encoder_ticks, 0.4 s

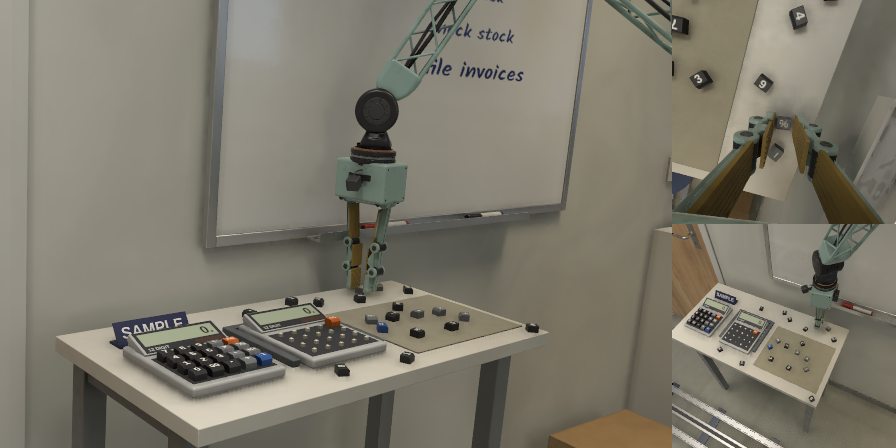R joints 46 51 99 0 30 -56, 586 -586 830, 0 0 -100, 17 -99 0, 28. Torso joints 152. Base. Camera 1763 560 1248, -68 -71 -19, -73 68 8
2577,2628,3174,2046,2389,1409,28,152,0,0,2048

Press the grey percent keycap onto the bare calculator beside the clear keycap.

2577,2629,3174,2046,2389,1409,0,152,0,0,2048
